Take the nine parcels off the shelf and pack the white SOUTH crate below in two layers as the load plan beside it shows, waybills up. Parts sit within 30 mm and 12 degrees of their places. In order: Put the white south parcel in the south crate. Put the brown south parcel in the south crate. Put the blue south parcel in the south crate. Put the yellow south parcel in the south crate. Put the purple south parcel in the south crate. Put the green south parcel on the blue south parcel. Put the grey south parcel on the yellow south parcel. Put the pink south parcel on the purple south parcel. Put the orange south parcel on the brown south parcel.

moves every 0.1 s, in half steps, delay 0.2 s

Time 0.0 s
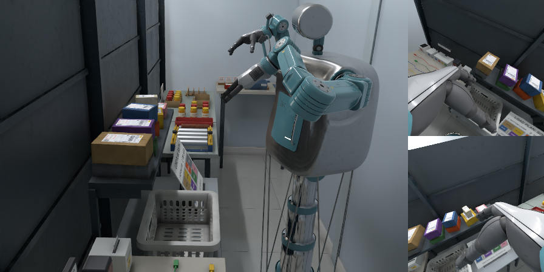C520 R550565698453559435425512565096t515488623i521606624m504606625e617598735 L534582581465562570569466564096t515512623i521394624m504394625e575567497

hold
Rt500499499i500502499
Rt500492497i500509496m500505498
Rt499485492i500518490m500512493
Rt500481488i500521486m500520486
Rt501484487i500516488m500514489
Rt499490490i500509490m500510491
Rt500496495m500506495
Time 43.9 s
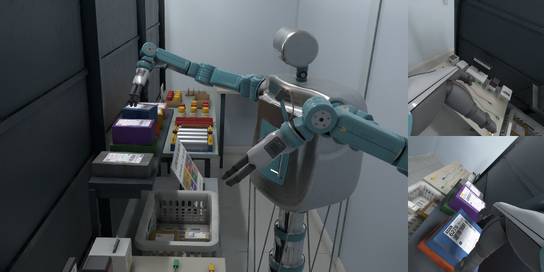C520 R439616662492600503474501404096t515479618i521614620m504615621e511592689 L528601467459562567563466570096t515512623i521394624m504394625e631592451

R496536502t500504502i500497501m500497502
R498520500t500503501m500499501
Rt500506502i500497501m500498500
Rt500499500i500502499m499500500
Rt500501501i501500500m500499501
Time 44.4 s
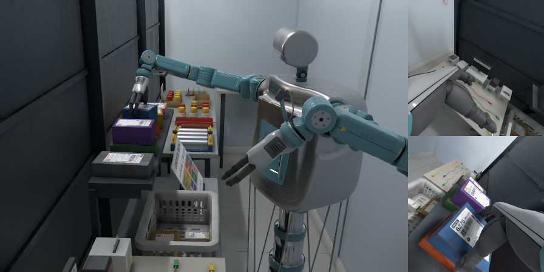C520 R438624662492600503474501404096t515486621i521609622m504611622e512594690 L528601467459562567563466570096t515512623i521394624m504394625e631592451

Rt500506501i500497501m500497501
Rt500512503i500492503m500494502
Rt500511502
hold
Rt500508502i500494502
Rt501508502i500493502m500498500
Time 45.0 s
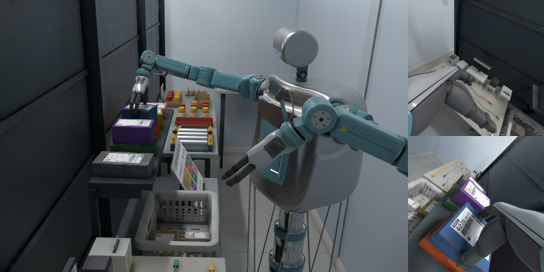C520 R438623662492600503474501404096t515490622i521606623m504606624e512594690 L528601467459562567563466570096t515512623i521394624m504394625e631592451

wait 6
R500498500
R500494500
R500488500
R500482500
R502482500
R502484500
R500490500
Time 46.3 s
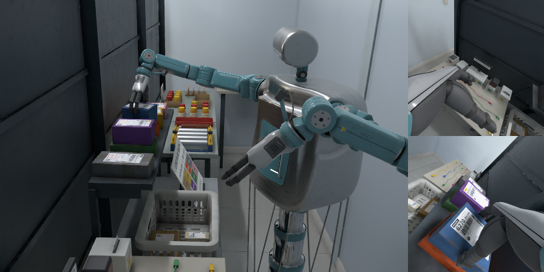C520 R438621662492600503474501404096t515490622i521606623m504606624e512593689 L528601467459563567563466570096t515512623i521394624m504394625e631592451

Rt499509502m500498501
hold
hold
R518488494500504500500t500512503i499492503m500497501
R538478485500510500500t501513503
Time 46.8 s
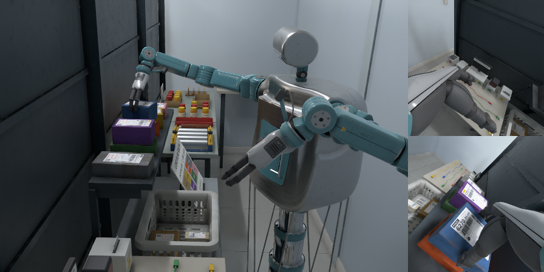C520 R438620662492600503474501404096t514490623i521606623m504606624e512593689 L528601467459563567563466570096t515512623i521394624m504394625e631592451

R565478472500516500500t501514503i499490503m500495501
R587484460500522500500t501515503i500488503m500494501
R601494454500526498500
R603506450500526496500
R601516446500526494500
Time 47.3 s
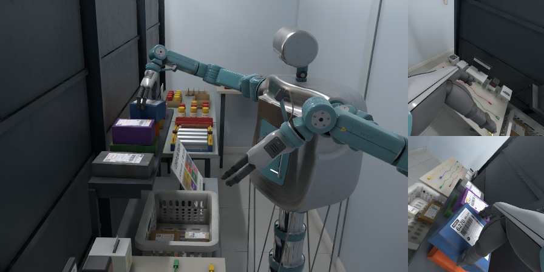C520 R453616656492600505461502408096t515490623i521606623m504605625e527592701 L528601467459562567563466570096t515512623i521394624m504394625e631592451

R597524444502528492500
R587536438502528490500
R576546432502528490500
R560556427504530488500
R544564423504530486500
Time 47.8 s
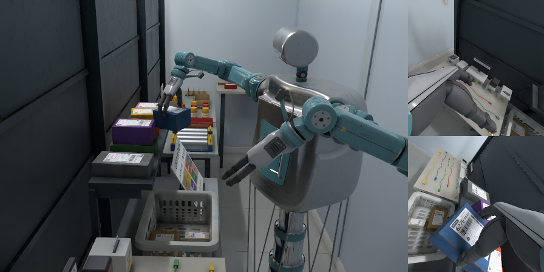C520 R480624639500600509437507423096t515490623i522605623m504605625e539590707 L528601467459563567563466570096t515512623i521394624m504394625e631592451

R528572419504530486500
R518578420504528486500
R512580422504528490500e417534448
R508584426502528494500e425540440
R508586428502530502500e430546436
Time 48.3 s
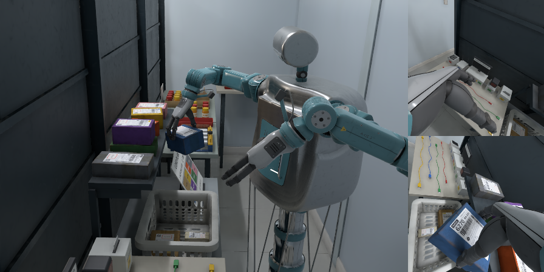C520 R488644618515598511420519442096t515490623i522605623m504605625e521597697 L528601467459563567563466570096t515512623i521394624m504394625e631592451

R510590432502530506500e438556431
R510590436500530510500e450566427
R513594440500530514500e460576423
R517594442500530516500
R519594442500532514500
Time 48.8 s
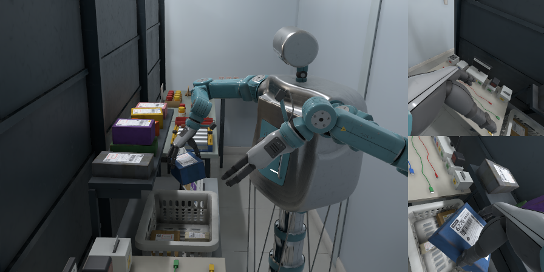C520 R491668600512599509407514466096t515490623i522605623m504605625e506613678 L528601467459563567563466570096t515512623i521394624m504394625e630592451

R521594441500532512500
R521592443502530512500
R519582450502526510500e510566416
R517568456500522508500e514550430
R511550468500516506500e515536450
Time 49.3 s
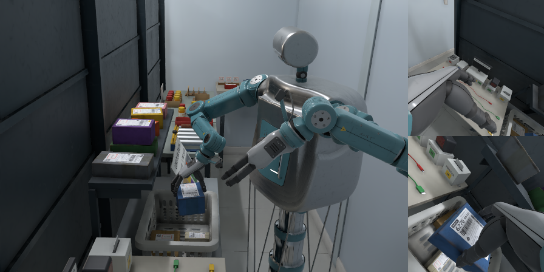C520 R496692585503600509400504493096t515490623i522605623m504605625e505634654 L528601467459563567563466570096t515512623i521394624m504394625e630592451

R509536478500510502500e511526466
R504518488500506502500t500516503i499491503m501496501
hold
hold
R500498502
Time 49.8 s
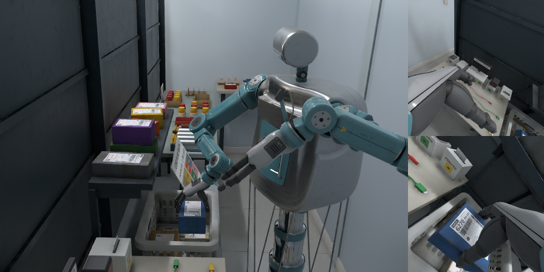C520 R497701580501600509400501502096t515490623i521606623m504605625e507640646 L528601467459563567563466570096t515512623i521394624m504394625e630592451

hold
hold
R500516500
R500538498
R504562498
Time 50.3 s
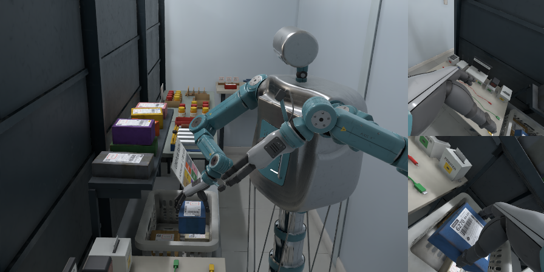C520 R497702580501600509400501502096t515490623i521607623m505605625e507641646 L528601467459562567563466570096t515512623i521394624m504394625e630592451

R508576498
R508582496e522526483
R508580496e522524481
R506574498e522522481
R502566500e520520486
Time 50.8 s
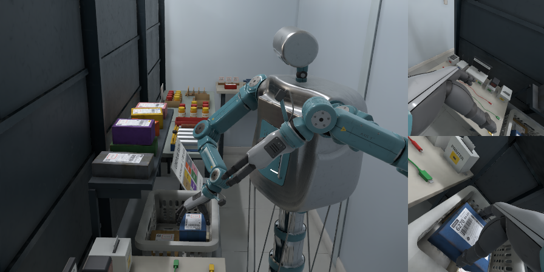C520 R499722579501600509400501502096t515490623i521607623m505605625e513647642 L528601467459563567563466570096t515512623i521394624m504394625e630592451

R498558500e518518486
R498554500e518516484
R496544500
R498534500
R500526500
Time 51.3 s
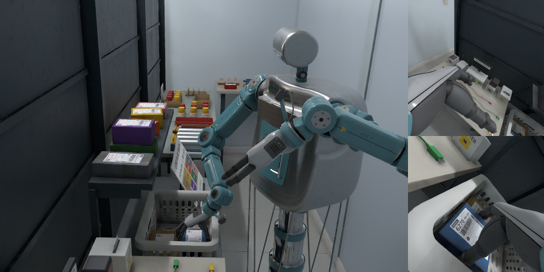C520 R498736579501600509400501502096t515490623i521607623m505605625e518652637 L528601467459563567563466570096t515512623i521394624m504394625e631592451

R500520500
R500512500
hold
Rt501516503i499488503m499496500
hold
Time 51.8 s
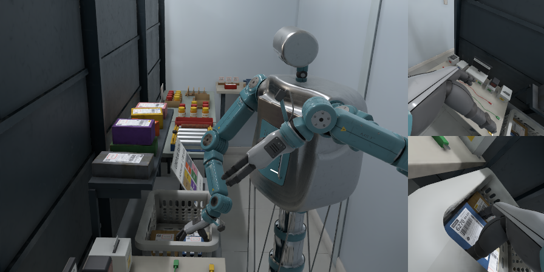C520 R498742579501600509400500502096t515490623i521607623m504605625e520654636 L528601467459563567563466570096t515512623i521394624m504394625e631592451

Rt501513503i499491503m499497500
Rt501509502i500494502m500498500
Rt500506502i500495502m500499500
Rt500504501i500496501m501500500
Rt500503501i500497501m500501500
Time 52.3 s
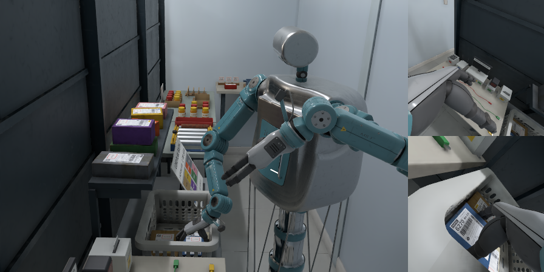C520 R498742579501600509400501502096t516489623i521608623m504606625e520654636 L528601467459563567563466570096t515512623i521394624m504394625e631592451

Rt500502501i500498501
Rm500501500
Rt500501500
Rt500503501i500496501m500496500
Rm500495500
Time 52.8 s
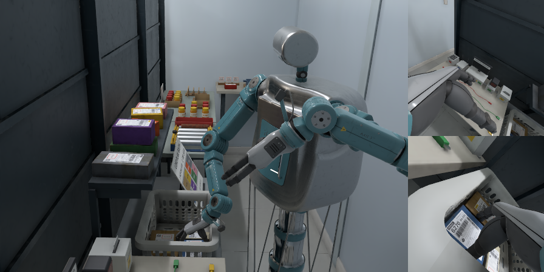C520 R498742579501600509400501502096t515489624i521606624m504607625e520654636 L528601467459563567563466570096t515512623i521394624m504394625e631592451

Rt500498499i500501499m500501500
R498500500t500491496i500508496m500508497
Rt499490496
R496500500t500494497
R498500500
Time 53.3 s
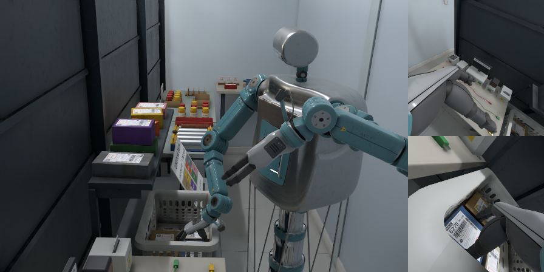C520 R498742579501600509400500502096t515485622i521609622m504610623e520654636 L528601467459562567563466570096t515512623i521394624m504394625e631592451

Rt500497498i500501500
Rt502498499
Rt501498499
R500500500t500498499
hold
